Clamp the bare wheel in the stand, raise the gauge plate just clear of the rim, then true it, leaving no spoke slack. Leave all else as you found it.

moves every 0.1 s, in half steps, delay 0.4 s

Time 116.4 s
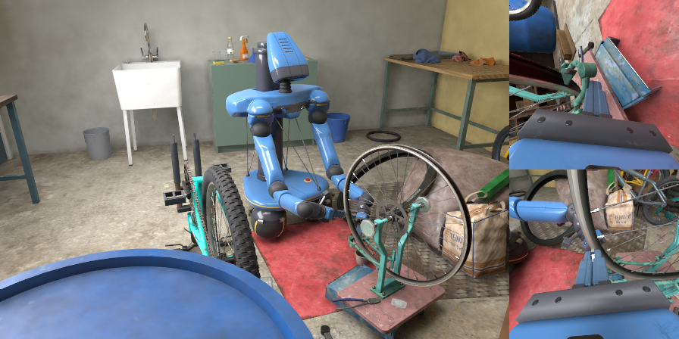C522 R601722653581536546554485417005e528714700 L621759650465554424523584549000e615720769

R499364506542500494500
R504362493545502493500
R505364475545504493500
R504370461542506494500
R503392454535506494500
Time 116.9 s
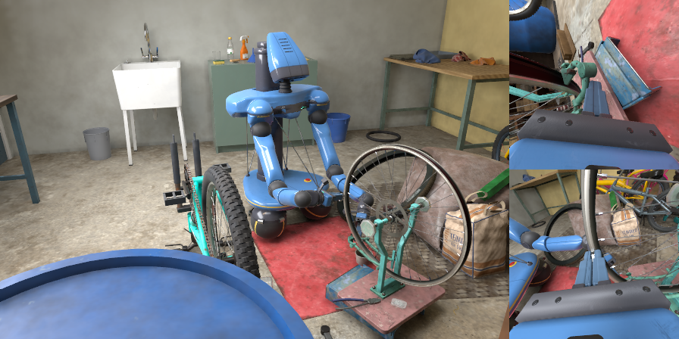C522 R598694656582517554554509416005e528709696 L621759650465554424523584549000e615720769

R503422458527506497500
R501458473515504497500
R499488490505502498500
R499502497
hold
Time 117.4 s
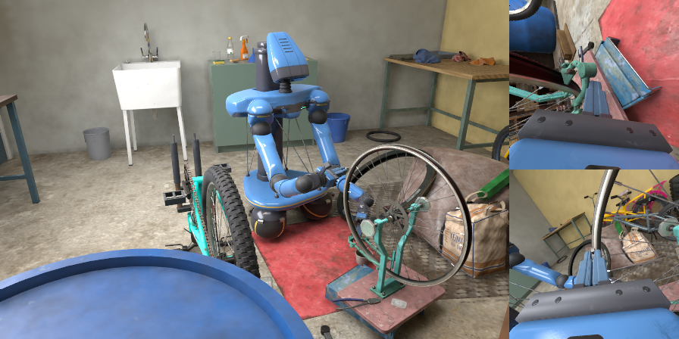C522 R600662647585494553551535422005e529696686 L621759650465554424523584549000e615720769

hold
hold
hold
hold
hold
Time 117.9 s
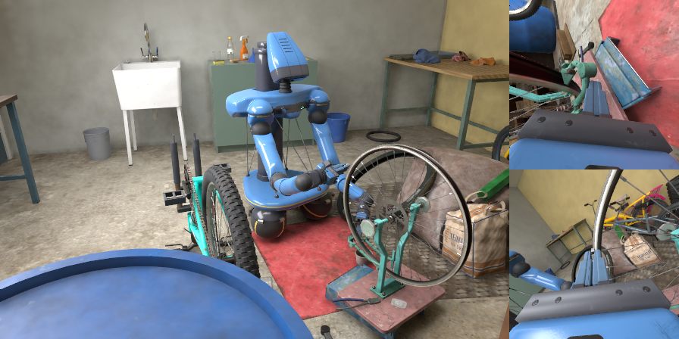C522 R600660646585493552550537422005e529695686 L621759650465554424523584549000e615720769

hold
hold
hold
hold
hold
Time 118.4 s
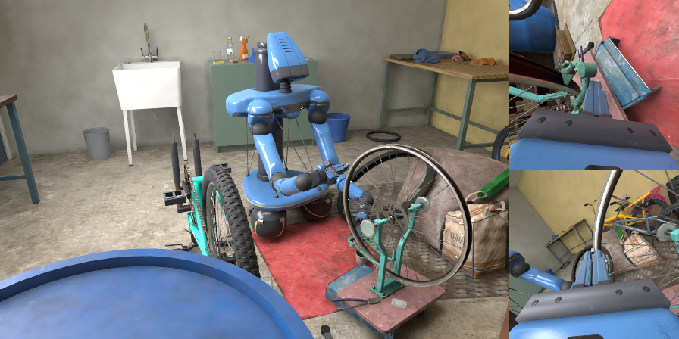C522 R600660646585493552551537422005e529695686 L621759650465554424523584549000e615720769

hold
hold
hold
hold
hold
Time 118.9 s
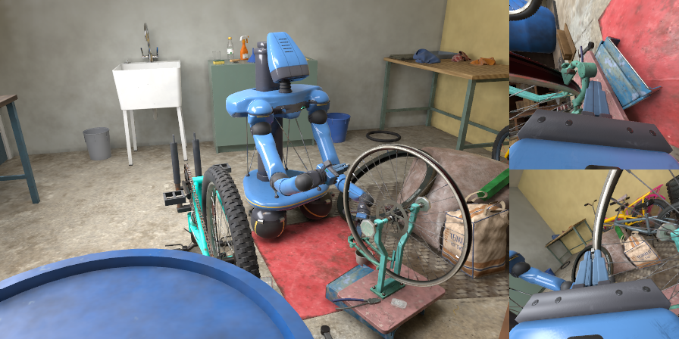C522 R600660646585493552551537422005e529695686 L621759650465554424523584549000e615720769

hold
hold
hold
hold
hold
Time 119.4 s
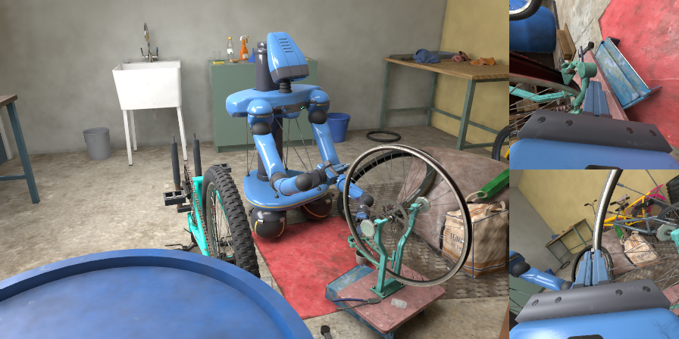C522 R600660646585493552551537422005e529695686 L621759650465554424523584549000e615720769

hold
hold
hold
hold
hold
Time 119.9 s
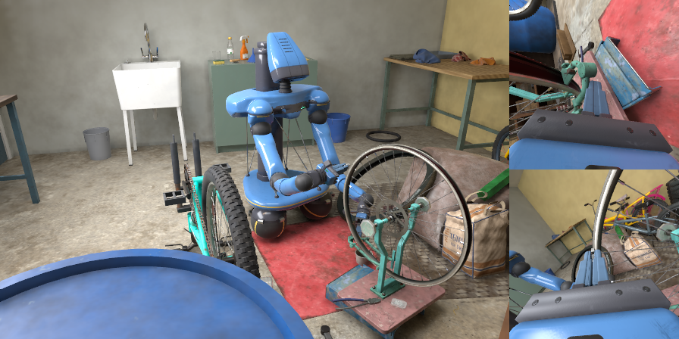C522 R600660646585493552551537422005e529695686 L621759650465554424523584549000e615720769

hold
hold
hold
hold
hold
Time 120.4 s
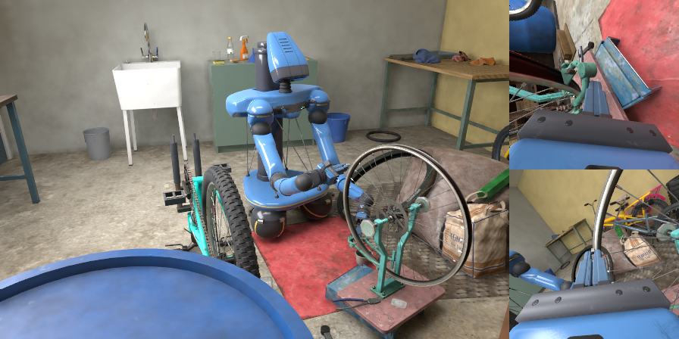C522 R600660646585493552551537422005e529695686 L621759650465554424523584549000e615720769

hold
hold
hold
hold
hold
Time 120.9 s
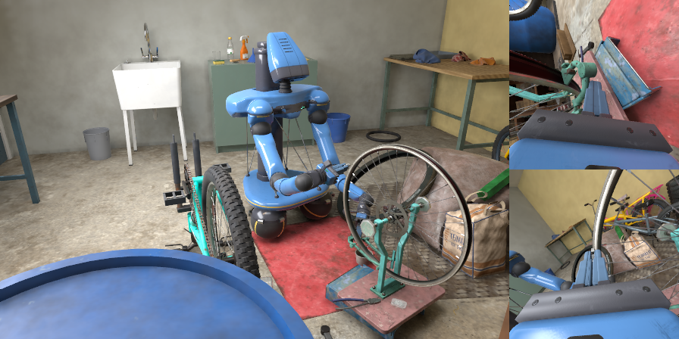C522 R600660646585493552551537422005e529695686 L621759650465554424523584549000e615720769

hold
hold
hold
hold
hold
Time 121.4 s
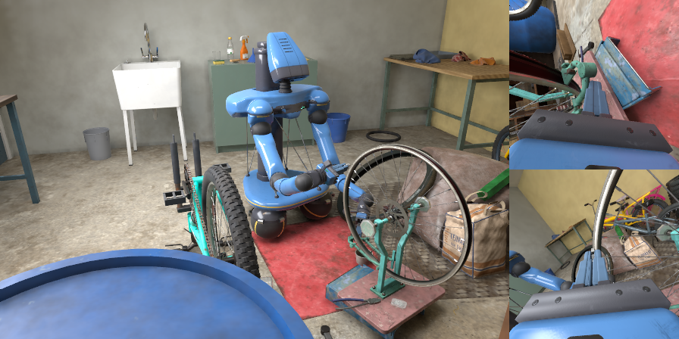C522 R600660646585493552551537422005e529695686 L621759650465554424523584549000e615720769

hold
hold
hold
R510502503
R517502510
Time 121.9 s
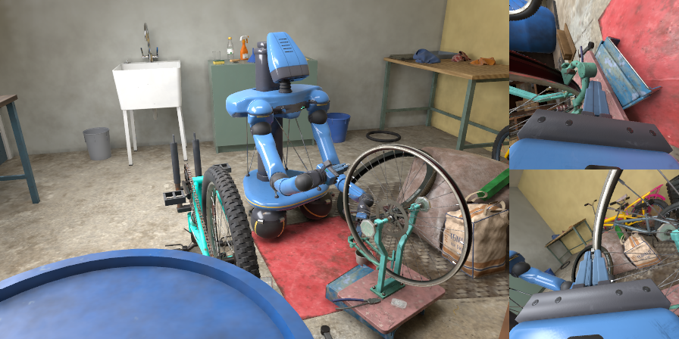C522 R600660646585493552551537422005e529695686 L621759650465554424523584549000e615720769

R517502510
R511508509
R497534517490496501500
R487568527478494502500
R484602532469494503500
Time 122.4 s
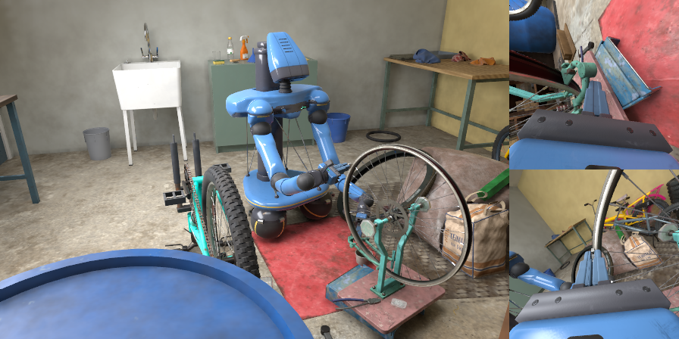C522 R603660648585493552550537422005e531696687 L621759650465554424523584549000e615720769

R484626532461494504500
R489638524458494506500
R495640513458496506500
R495642497458498506500
R495638481458498506500
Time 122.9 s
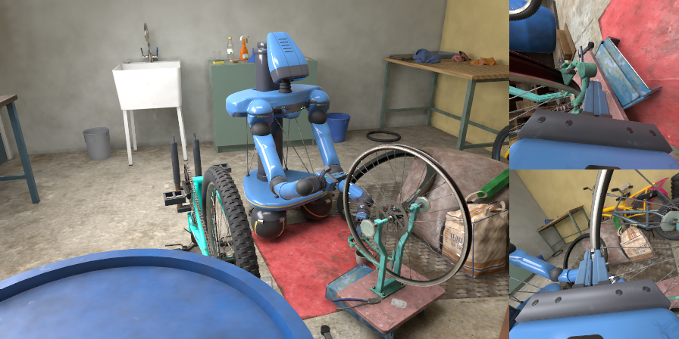C522 R599681654583507555553520418005e528706693 L621759650465554424523584549000e615720769

R495616472463500505500
R498588471472502505500
R499550481485502503500
hold
hold
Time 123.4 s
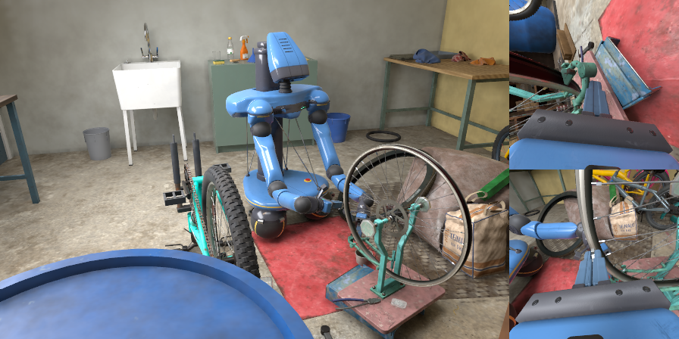C522 R598717653581531550555489417005e527712699 L621759650465554424523584549000e615720769

R498502499
hold
R499502497500500500500
R501502498
hold
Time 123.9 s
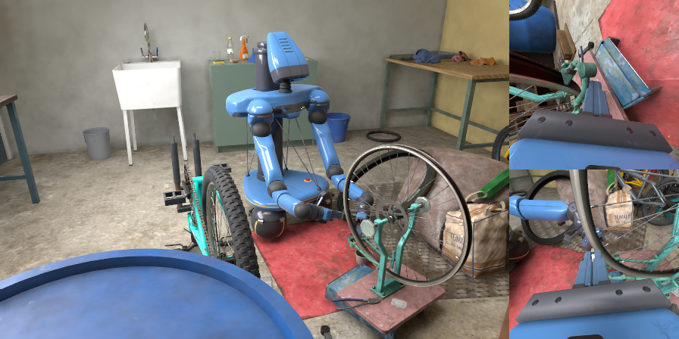C522 R598723651581535547554484417005e527712699 L621759650465554424523584549000e615720769

hold
hold
hold
hold
hold
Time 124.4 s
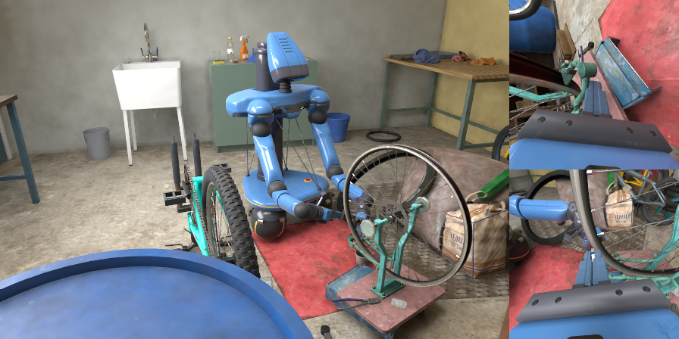C522 R598723650581535546554484417005e527712699 L621759650465554424523584549000e615720769

hold
hold
hold
hold
hold
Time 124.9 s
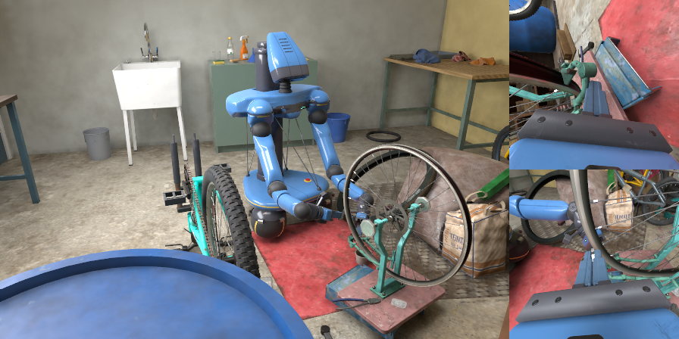C522 R598723651581535546554484417005e527712699 L621759650465554424523584549000e615720769

hold
hold
hold
hold
hold
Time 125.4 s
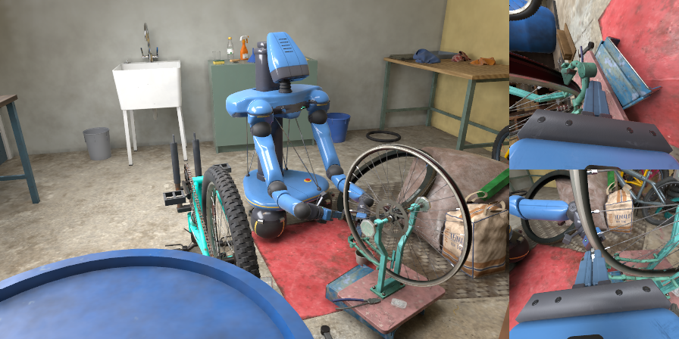C522 R598723651581535546554484417005e527712699 L621759650465554424523584549000e615720769

hold
hold
hold
hold
hold
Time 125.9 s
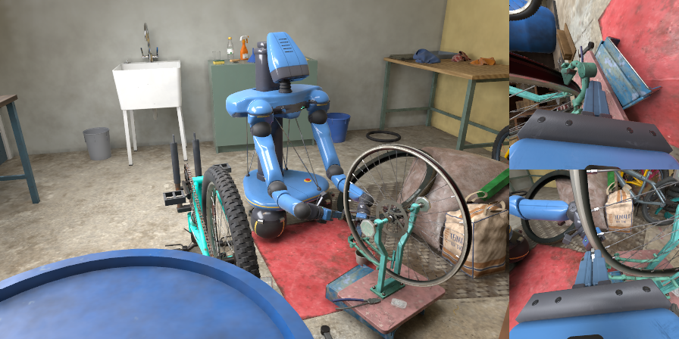C522 R598723651581535546554484417005e527712699 L621759650465554424523584549000e615720769

hold
hold
hold
hold
hold
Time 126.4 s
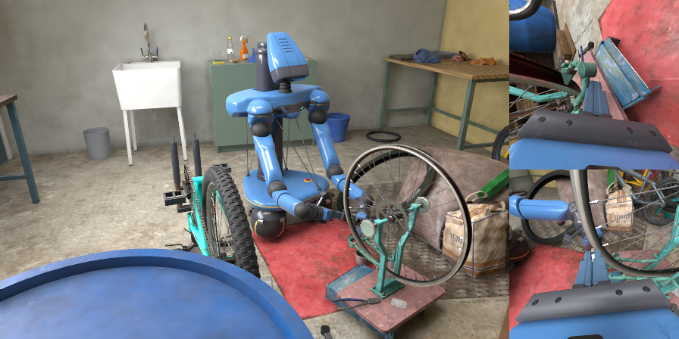C522 R598723651581535546554484417005e527712699 L621759650465554424523584549000e615720769

hold
hold
hold
hold
hold
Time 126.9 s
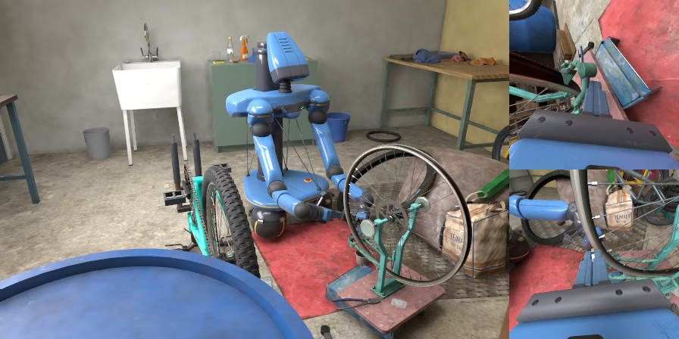C522 R598723651581535546554484417005e527712699 L621759650465554424523584549000e615720769

hold
hold
hold
hold
hold
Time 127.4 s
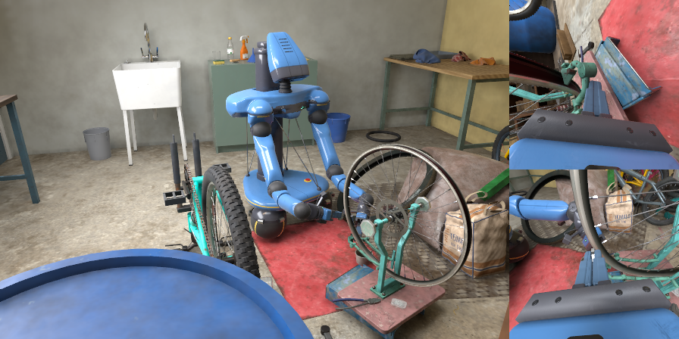C522 R598723651581535546554484417005e527712699 L621759650465554424523584549000e615720769

hold
hold
L499502497500500500500
L498506499
hold
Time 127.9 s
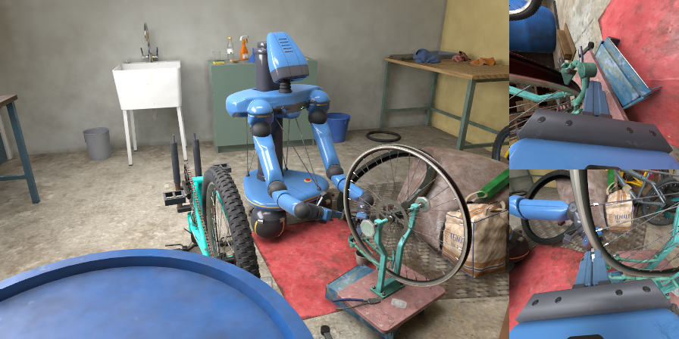C522 R598723651581535546554484417005e527712699 L621759650465554424523584549000e615720769

hold
hold
hold
hold
hold
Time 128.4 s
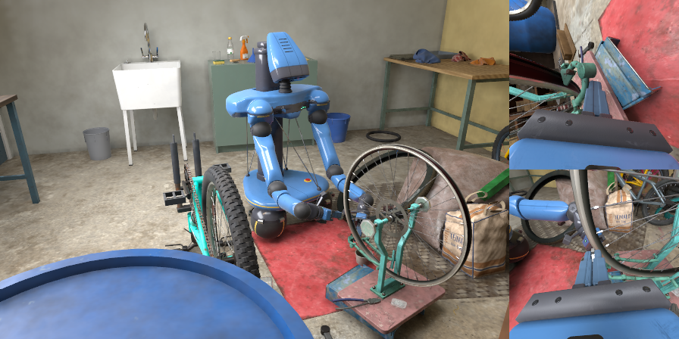C522 R598723650581535546554484417005e527712699 L621760650465554424523584549000e615720769

L502504501
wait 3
R499460497513502498500
R499418497527502497500
R498402499531500497500
R498406499532500495500
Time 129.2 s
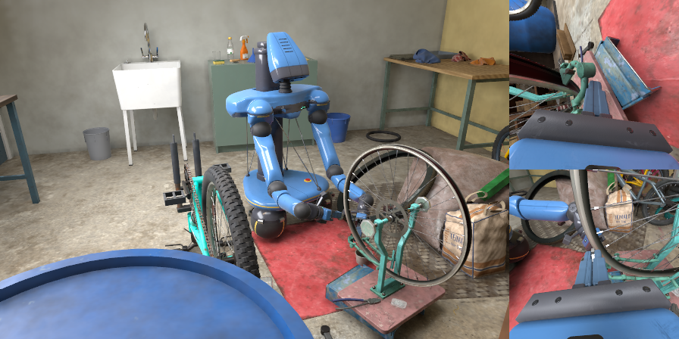C522 R598723651581535546554484417005e527712699 L621760650465554424523584549000e615720770

R498406499531502494500
R499404497531502494500
R499404497531500494500
R499406497531500494500
R508414502530502496500
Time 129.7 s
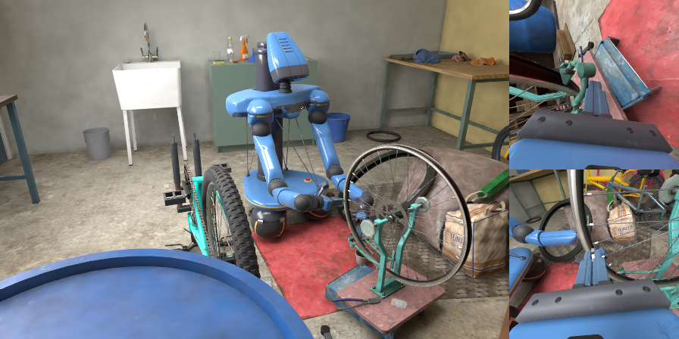C522 R597700650583521552553504415005e527707693 L621760650465554424523584549000e615720770

R517426507525502496500
R517458510515500497500
R512494507504500497500
R503532511491498500500
R496562516483498502500
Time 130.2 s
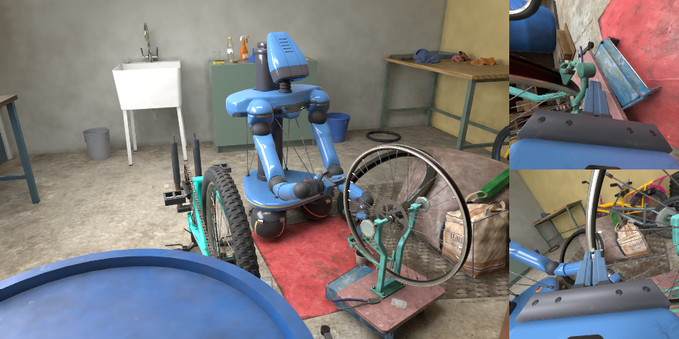C522 R598674651584503554552526419005e529701690 L621760650465554424523584549000e615720770

R492590518473496503500
R493610517466496504500
R499620511465498506500
R501622503465498506500
R499620490463498505500
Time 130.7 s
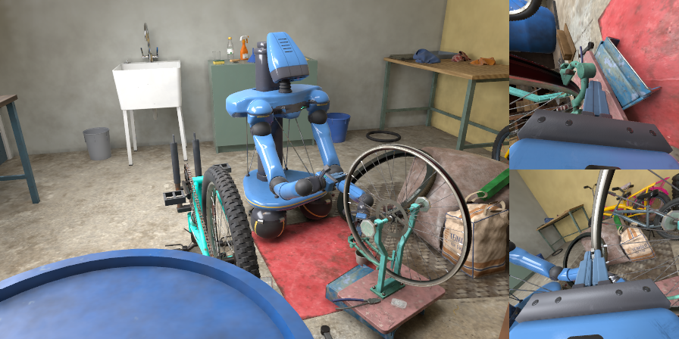C522 R599678654583505555553521418005e528706693 L621760650465554424523584549000e615720770

R497616477465500506500
R495600472470502504500
R495574472477502503500
R496542482486502504500
hold
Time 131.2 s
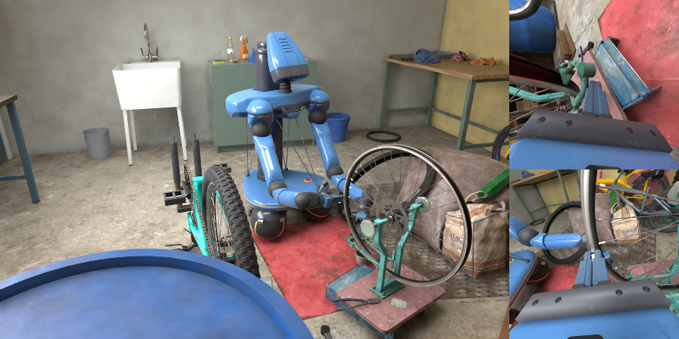C522 R598710655582527551554495416005e527713699 L621760650465554424523584549000e615720770

hold
hold
hold
hold
hold
